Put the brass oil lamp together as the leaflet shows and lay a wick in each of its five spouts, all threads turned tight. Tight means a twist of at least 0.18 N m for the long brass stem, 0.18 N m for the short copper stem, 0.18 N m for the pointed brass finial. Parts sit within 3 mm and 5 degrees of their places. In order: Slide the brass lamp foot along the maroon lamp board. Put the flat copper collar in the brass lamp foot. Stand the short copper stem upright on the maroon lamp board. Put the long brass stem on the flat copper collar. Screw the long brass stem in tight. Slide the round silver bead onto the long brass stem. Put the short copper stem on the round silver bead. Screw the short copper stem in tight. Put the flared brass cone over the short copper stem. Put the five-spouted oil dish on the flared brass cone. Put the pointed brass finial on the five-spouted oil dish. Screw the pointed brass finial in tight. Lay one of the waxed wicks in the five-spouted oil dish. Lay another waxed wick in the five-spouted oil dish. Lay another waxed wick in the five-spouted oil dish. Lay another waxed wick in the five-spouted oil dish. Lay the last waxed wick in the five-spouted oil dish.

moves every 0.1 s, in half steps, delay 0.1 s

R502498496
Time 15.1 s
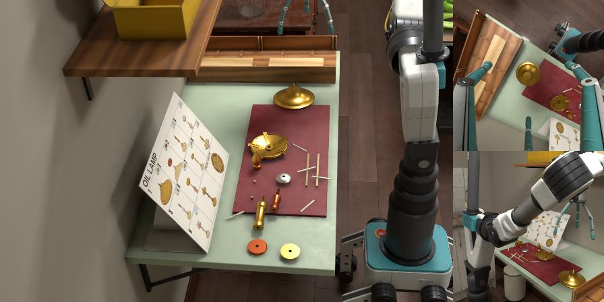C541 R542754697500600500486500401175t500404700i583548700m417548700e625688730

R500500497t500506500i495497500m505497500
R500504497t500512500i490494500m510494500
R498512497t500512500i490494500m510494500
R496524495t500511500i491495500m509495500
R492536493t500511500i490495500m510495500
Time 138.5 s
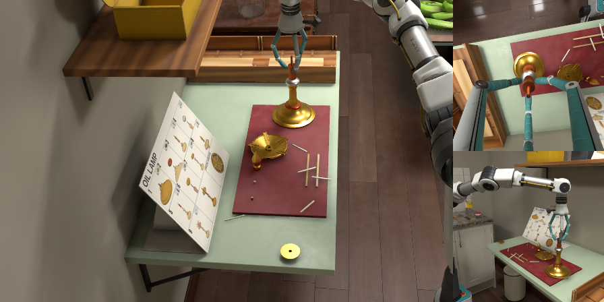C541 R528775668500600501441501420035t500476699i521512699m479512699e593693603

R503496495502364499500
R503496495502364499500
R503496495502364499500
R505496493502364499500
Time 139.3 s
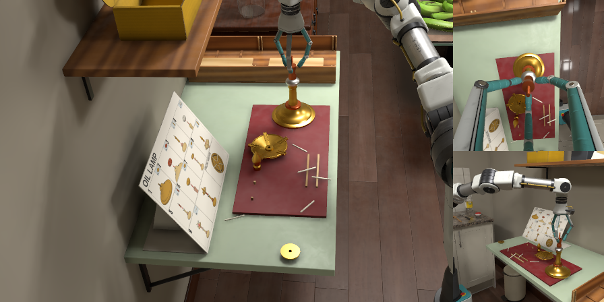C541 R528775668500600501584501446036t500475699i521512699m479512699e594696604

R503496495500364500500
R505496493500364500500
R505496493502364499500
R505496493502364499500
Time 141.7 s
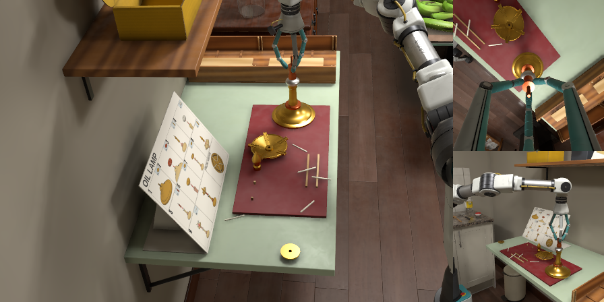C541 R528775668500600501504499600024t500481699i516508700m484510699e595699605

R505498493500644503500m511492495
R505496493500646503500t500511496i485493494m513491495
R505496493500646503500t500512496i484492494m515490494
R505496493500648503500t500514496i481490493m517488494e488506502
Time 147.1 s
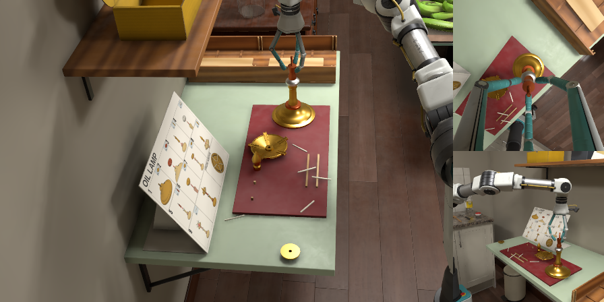C541 R528775668500600501597500525037t500475700i521512699m479512700e595698605

R503496495502364499500
R505496493502364499500
R505496493500364497500
R505496493500364497500
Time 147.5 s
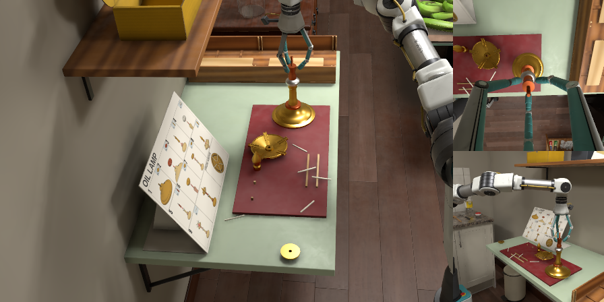C541 R528775668499600501548499588037t500475700i521512699m479512700e595699605

R505496493500366497500
R506496495500382500500
R505498493500404500500
R506498495500440500500
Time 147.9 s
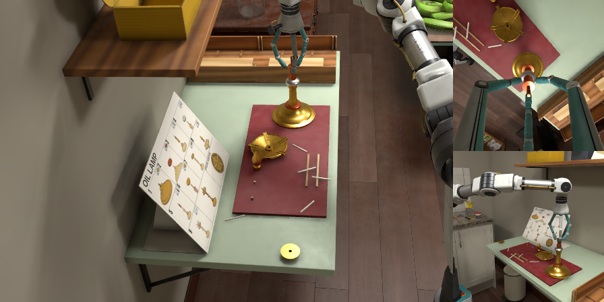C541 R528774668500600501474499597037t500475700i521512699m479512700e596700605

hold
hold
hold
hold
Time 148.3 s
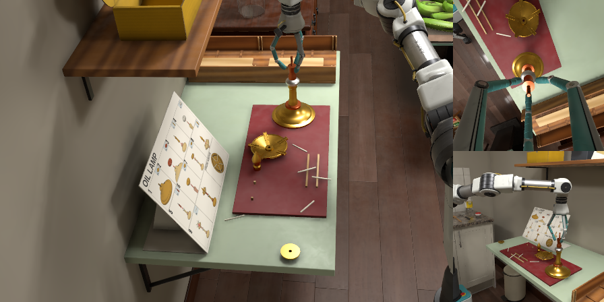C541 R528775668499600501456499590037t500475700i521512699m479512700e595700605

hold
hold
R505496491
hold
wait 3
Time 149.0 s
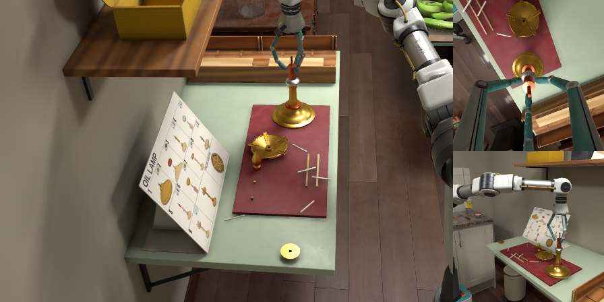C541 R528775667499600501456499590037t500475700i521512699m479512700e596700605

R505496493500506500500t500506500i496498500m506497500
R505496493500514500500t500512500i491495500m510494500e491512502
R505496493500532500500t500512500i490494501m511494500
R505498493500554500500t500506500i496498500m501499499
R506498495501590502500t500504498i495497498m507495497
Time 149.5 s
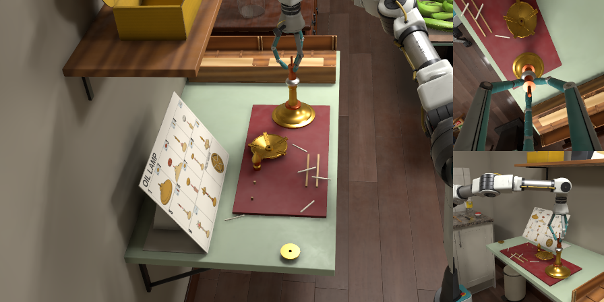C541 R528774667500600501467499594024t500484701i517509701m484510701e596700606

R503500495501620502500t500510495i486493493m515490493
R505498496500638503500t500511495i483492493m517489493
R503498495500644503500i483494494m515490494
R506496495500646503500t500512496i482494494m516490494
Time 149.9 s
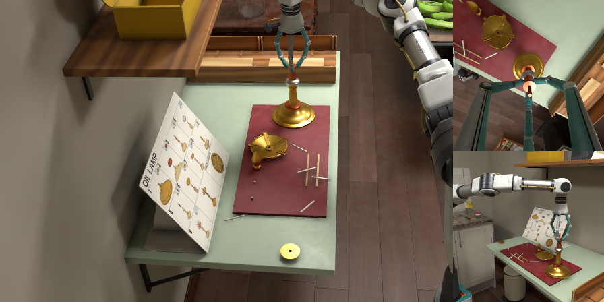C541 R528775667500600501536499593022t500484699i517508699m485509699e596699605

R506496495500646503500t500514495i480493493m518490493
R506496495500646503500t500516495i478491492m520489492
R506496495498648501500i476491491m521488492
R506496495498648501500e488504497
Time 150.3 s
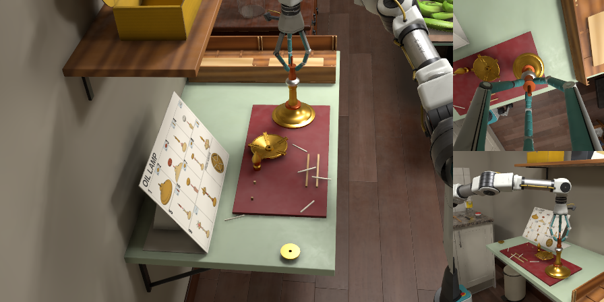C541 R527775667499600501595500532022t500484699i517508699m485508699e595697605

R508496494498648501500e489506499
R508496494500646503500
R509496493500646500500
R509496493500646500500
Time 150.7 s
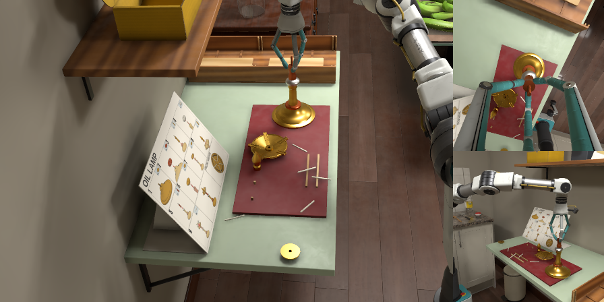C541 R527775668499600501585501447022t500483699i517508699m485507699e595697604

R507496492498648501500t500517494i477492492m521491492
R507496492500648503500
R508496491500646503500
R508496491498646501500
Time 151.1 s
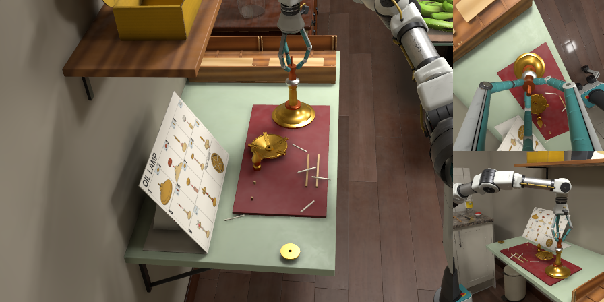C541 R527775668499600501513502401022t500484699i516508699m484507699e595694604

R507496489498646501500
R505496491498646501500i479491492m523491492
R505496491498646501500e486506498
R505496491498648501500
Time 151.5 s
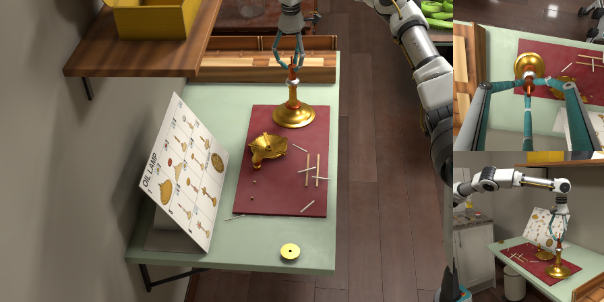C541 R528775668500600501432501427022t500484699i515509699m484508700e594692603

R504496489498648501500
R503496490500646503500
R503496490500642503500
R504496492500624503500t500515495i479490492m524491491
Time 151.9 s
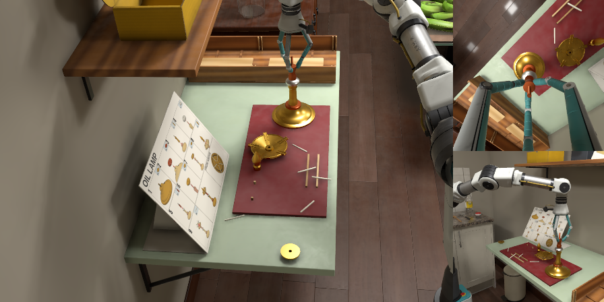C541 R528775668500600501400500506022t500485699i516509699m484508700e593690602

R502496493498600501500
R502496493500562500500
R502496493500530500500
hold
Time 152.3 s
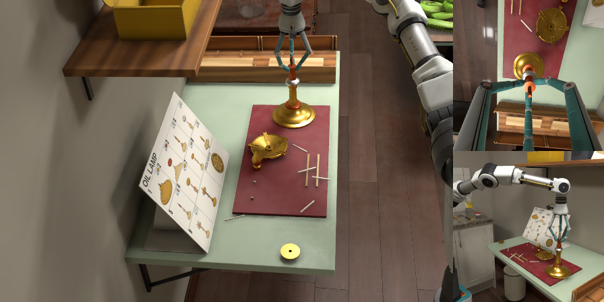C541 R528775667500600501418499557022t500485699i516509699m484509700e592689601

hold
hold
R502496493500498500500t500511497i483492494m518493494
R502496493500492500500t500504499i494497498m506498498
R502496493500474500500t500499500i501500500m499500500
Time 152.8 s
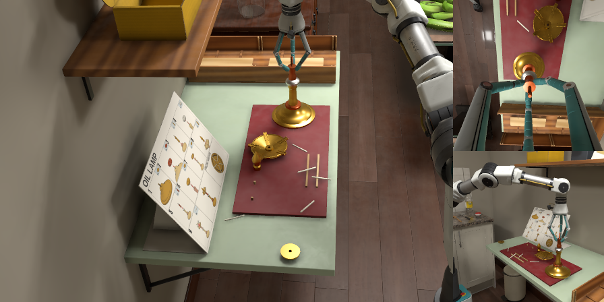C541 R528775667500600501419499558022t500485699i516509699m484509700e592689601

R503496495500448500500t500499500i501501500m499501500
R503496495500416500500t500498500i502501500m499501500
R503496495502388499500t500498500i503501500m500502500
R503498495502372499500t500494500i505502500m496503500
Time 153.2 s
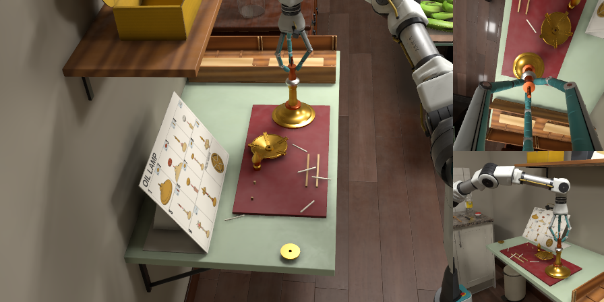C541 R528775667500600501404499527027t500482699i518511699m481510700e593690602

R503498495502366499500t500494500i503501500m496503499
R505498496500364497500i502501500m497502499
R505496496500364497500t500498500
R506496495500364497500m501500500
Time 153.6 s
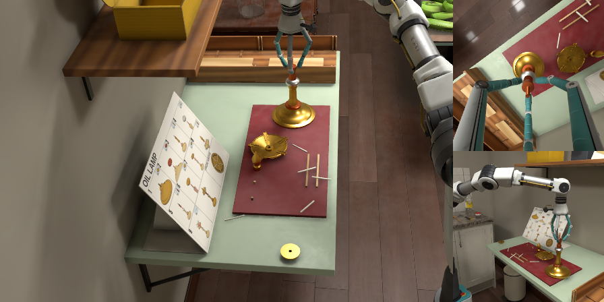C541 R528775667500600501414500449037t500476699i521512699m478513699e593692603

R505496493502364499500
R505496493502362499500
R503498495502362499500
R502498493500364497500
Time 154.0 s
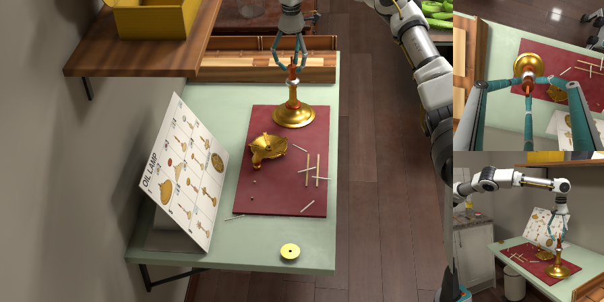C541 R528775667500600501478501402037t500475699i521512699m478513699e594694603

R503498495500364497500e494526505
R503496495500364500500
R506496495500364500500
R506496495502364499500
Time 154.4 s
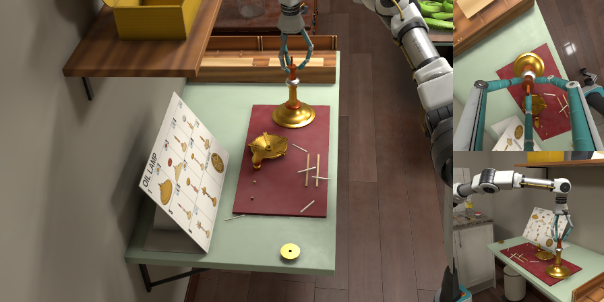C541 R528775667500600501557501418037t500475699i521512699m478513699e595697604

R503496495502364499500
R502496493502362499500
R505498493502362499500
R505498493502364499500
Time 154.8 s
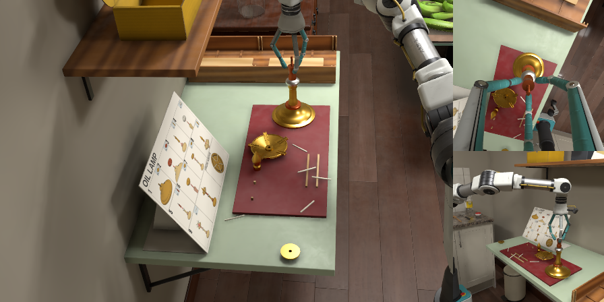C541 R528775667500600501599501486037t500475699i522512699m478513699e596698605

R505498493500364497500
R503496495500364497500
R503496495500364497500
R505496493500364500500
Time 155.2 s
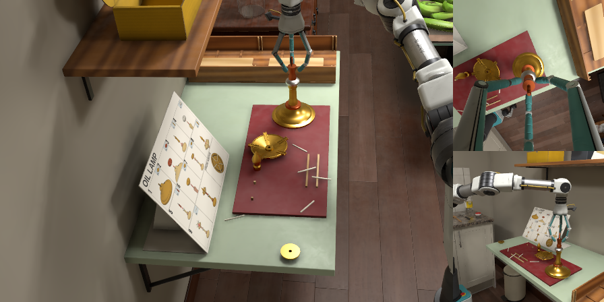C541 R528775667500600501578499562037t500475699i522512699m478513699e595698605

R505496493500364500500
R505496493500362500500
R506498495502366499500
R505498493502382499500
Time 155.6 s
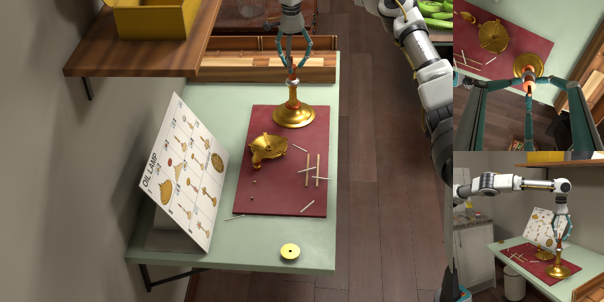C541 R528775667499600501507499600037t500475699i522512699m478513699e596700605

R505496493502404499500
R505496493500440497500
R505496493499470498500
hold
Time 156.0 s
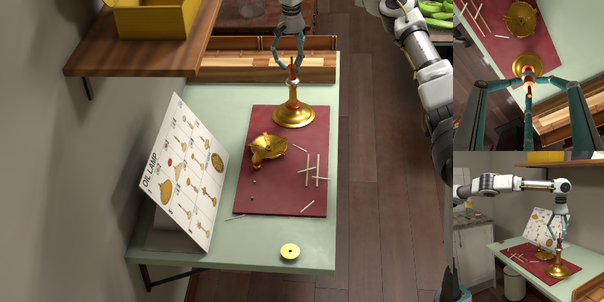C541 R528775667500600501456499590037t500475699i521512699m478513699e596700605

hold
hold
R503496495501506502500t500502500i498499500m502499500
R503496495501516502500t500507500i493496500m506496500
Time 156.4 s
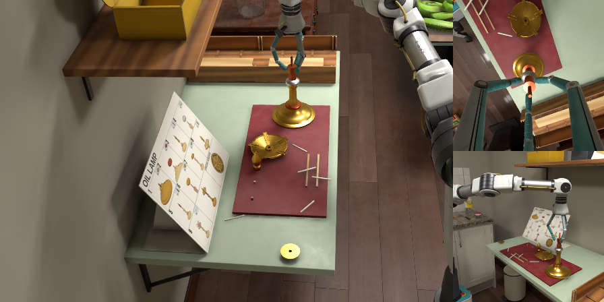C541 R528775667500600501455499589036t500476699i521512699m479513699e596700605

R506498495500534500500t500511500i490495500m510494500e491514502
R506498495500556500500t500511500i491495500m510494500e490510500
R505498493500590500500t500501499i496498498m503498498e490510500
R503498495501620502500t500505497i487494495m510493495e489500499
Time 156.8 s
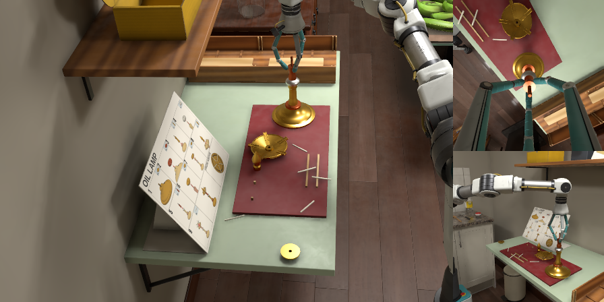C541 R528775667500600501484499599024t500483700i518509700m484510700e596701606

R503500495500638503500t500512494i479490491m517488491
R506496495500644503500t500513495i478491492m518488493
R506496495500646503500i479493492m517489493
R506496495498648501500
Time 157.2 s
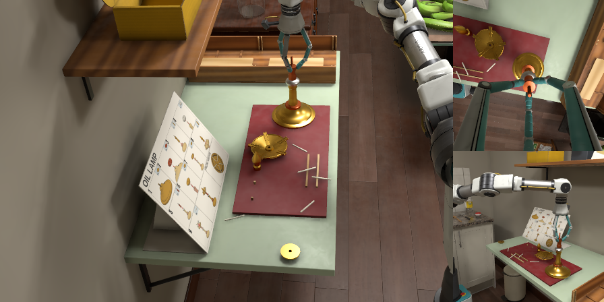C541 R528775667500600501563499578022t500483698i517507699m485509698e596699605

R508496494498648501500i478494492
R508496494500648503500
R508496494501648502500
R507496492500648503500
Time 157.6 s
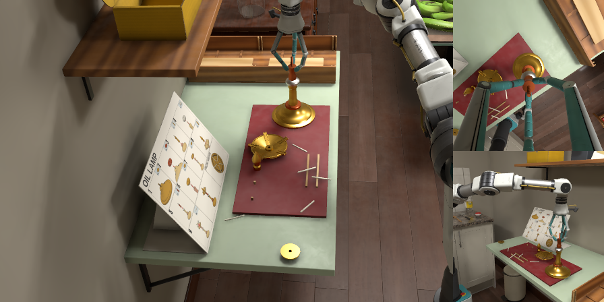C541 R528775668499600501600501501022t500483698i517507698m485508698e596698605

R507496492498648501500e484504500
R507496492498648501500i479495493e487508500
R507496492498648501500e486504498
R507496492500648503500e489500499
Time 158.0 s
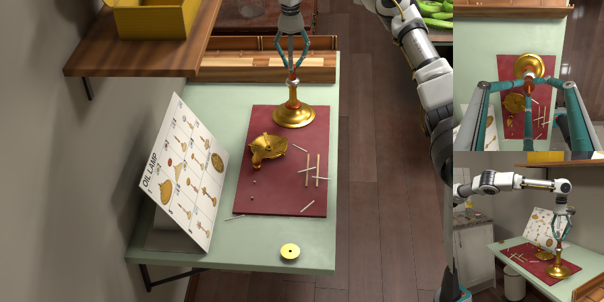C541 R528775668500600501563501423022t500483698i516507698m484508698e595697604

R507496492500646503500e486496498
R507496492498646501500e486498496
R505496491498648501500e483500498
R505496491498648501500
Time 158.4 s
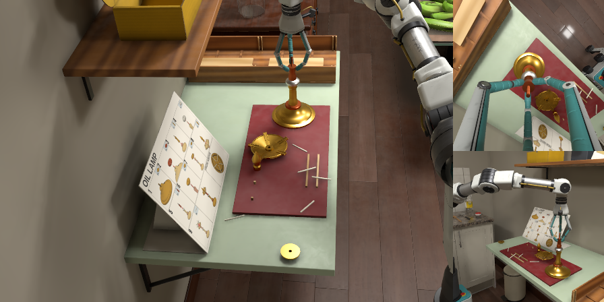C541 R528775668499600501481501402022t500483698i515507698m484508698e594695604

R505496491500648503500
R504496492500648503500
R504496492498648501500i481494494m520491493
R504496492498646501500
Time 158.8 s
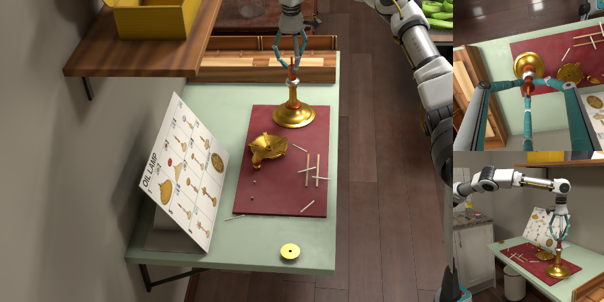C541 R528775667499600501412500453022t500483698i515508698m483508699e594692603

R504496492498646501500
R504496492500644503500
R503496495500626503500
R503496495500600500500
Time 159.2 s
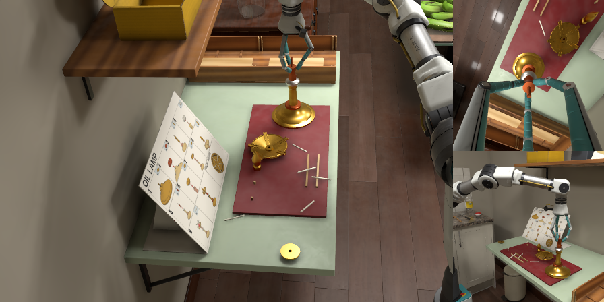C541 R528775667499600501406499535022t500484698i515509699m483509699e593689602

R503496495500562500500
Rt500511497i480492493m521490493
hold
hold
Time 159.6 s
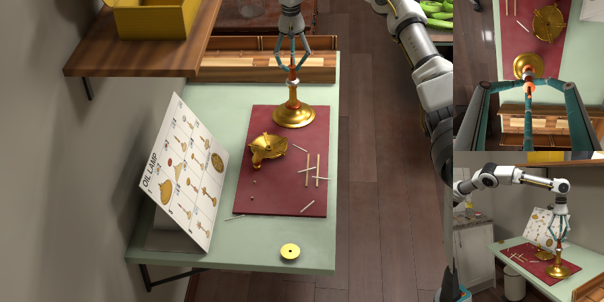C541 R528775667500600501419499559022t500484698i515509699m484509699e592689601

hold
R503496495500498500500t500508497i485495495m516493494
R503496495500492500500t500503499i495498498m505498498
R503496495500474500500t500499500i501500500m499500500
R503496495500450500500t500499500i501501500m499501500
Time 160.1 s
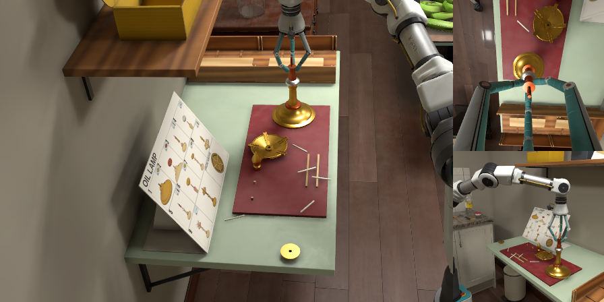C541 R528775667500600501416499555024t500483698i516509699m482509699e592689601

R503496495502416499500t500498500i501501500m499501500e499528511
R503496495502388499500t500498500i502501500m499502500
R505496496502372499500t500497500i503501500m498502500
R505496496500366497500
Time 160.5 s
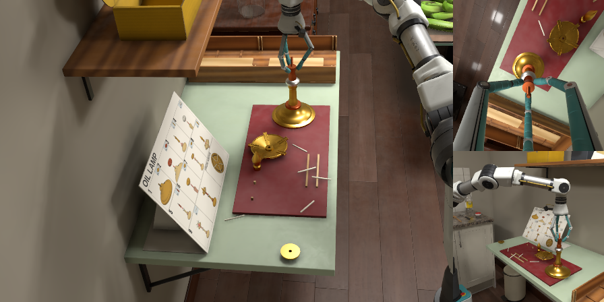C541 R528775667499600501400499499029t500480698i518511699m480511699e593691603

R505496493500364497500t500497500i503501500
R502496493500362497500t500497501i502501500m499501500
R505498493502362499500t500497501
R506498495502364499500t500498501i501501500
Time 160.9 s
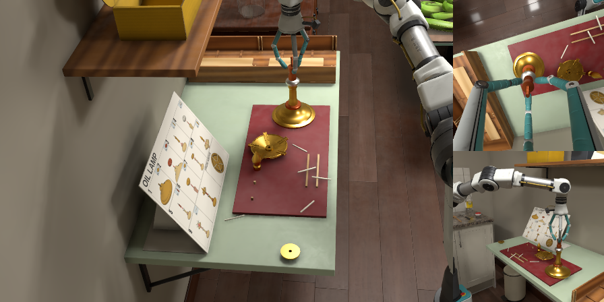C541 R528775667500600501433501426035t500477699i521512699m479512699e594693603

R505498493502364499500
R503496495500364497500t500499500
R503496495500364497500
R503496495502364499500t500499500
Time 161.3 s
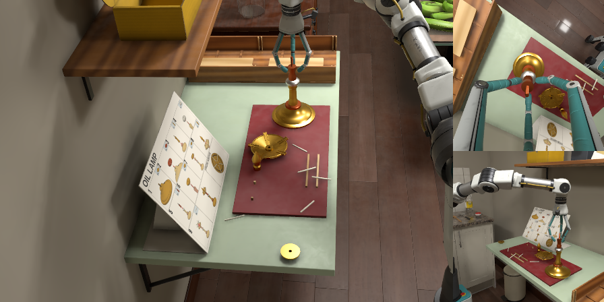C541 R528775667500600501508501400037t500475699i522512699m479512699e594695604

R503496495500364500500
R505496493500362500500
R503496495502362499500
R503496495502364499500
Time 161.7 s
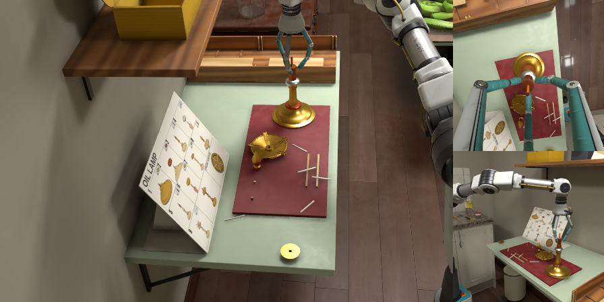C541 R528775667499600501579501438037t500475699i522512699m479512699e595696604

R505496493502364499500
R505498493500364497500
R506498495500364497500
R505498496502364499500
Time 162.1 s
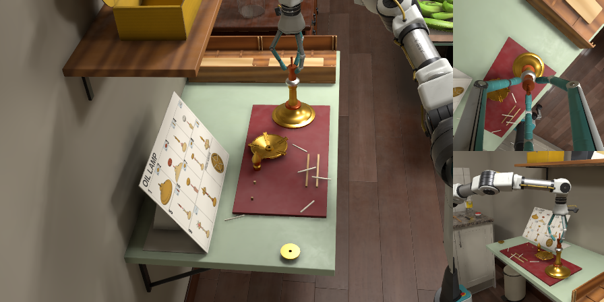C541 R528775667500600501599500515037t500475699i522512699m479512699e595698605

R505496493500362500500
R505496493500362500500e494520505
R505496493502364499500e492520506
R503498495502364499500
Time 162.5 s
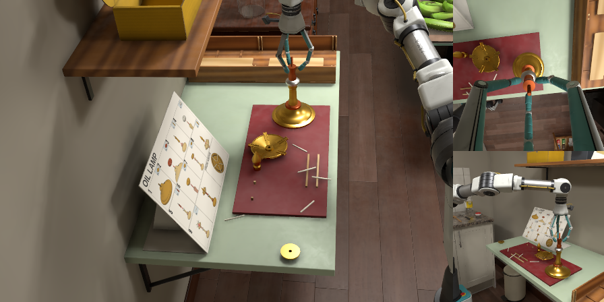C541 R528775667499600501556499583037t500475699i522512699m479512699e596700605

R505498493500364497500
R505496493500366497500
R505496493502382499500
R505496493500404500500
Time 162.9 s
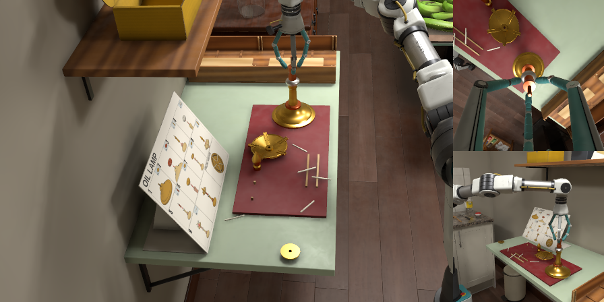C541 R528775667500600501480499598037t500475699i522512699m479512699e596700606

R505496493500440500500
R503496495500470500500
R503496495
hold
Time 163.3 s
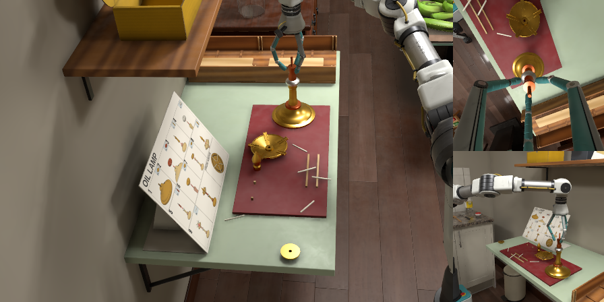C541 R528775667499600501455499589037t500475699i522512699m479512699e596701606

hold
R505498493500506500500t500502500i498499500m502499500
R505498493500516500500t500507500i494497500m507496500
R505496493500534500500t500511500i491495500m510494500
R505496493500556500500t500511500i491495500m509495500
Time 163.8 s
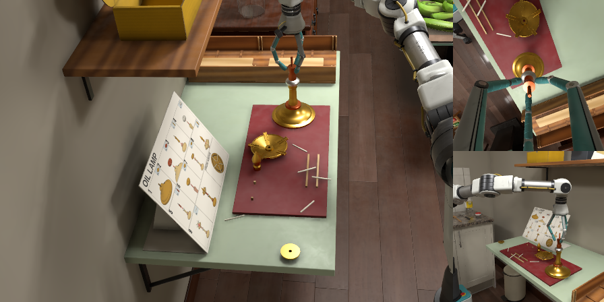C541 R528775667500600501460499591029t500479699i518510699m482510699e596701606

R505496493500584500500t500502499i495498498m505497498
R505498493500610503500t500514493i478489490m521487489
R505498493500626503500t500527487i461480479m537477479
R505496493500632503500t500533484i454476474m542473474
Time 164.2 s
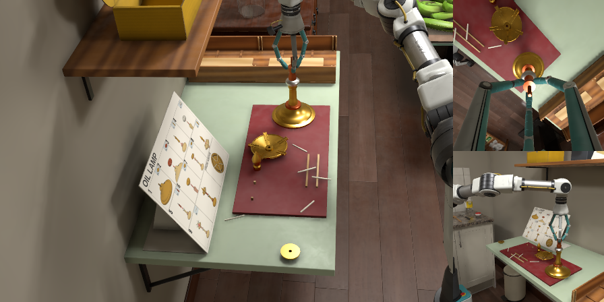C541 R528776667500600501510499599022t500484698i517508699m486510699e596700605

R505496493498634501500i455478475m541474476e486504498
R505496493498634501500t500531486i454479475m539473476e487508500
R506496495500634503500
R506496495501634502500m539472476
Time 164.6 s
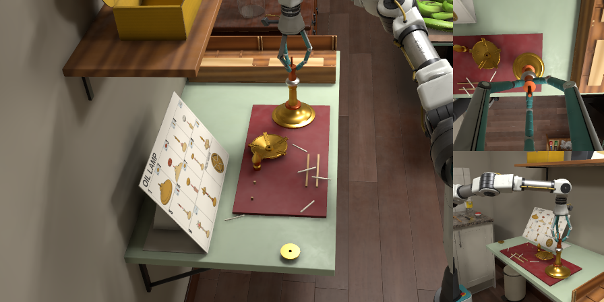C541 R528776667500600501579500562020t500485697i517507698m487510698e596699605

R506496495501634502500
R506496495498634501500
R508496494498634501500i454480475
R508496494498634501500
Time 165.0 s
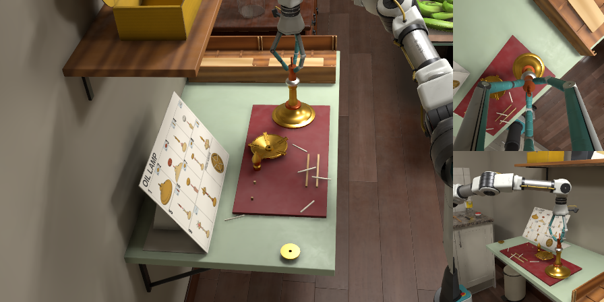C541 R527776667500600501599501486020t500484697i517507698m487509698e595698605

R508496494500634503500
R508496494500634503500i455481476m539473477
R508496494500634503500
R507496492500632500500
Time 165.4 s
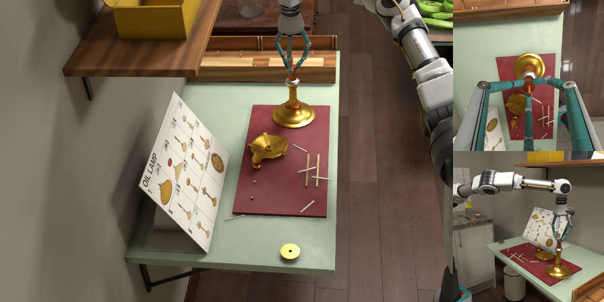C541 R527776668499600501559501419020t500484697i516507698m486508698e595696604

R507496492500618500500
R507496492500596500500i454482476
R508496491500562500500
Ri451486476m535469477
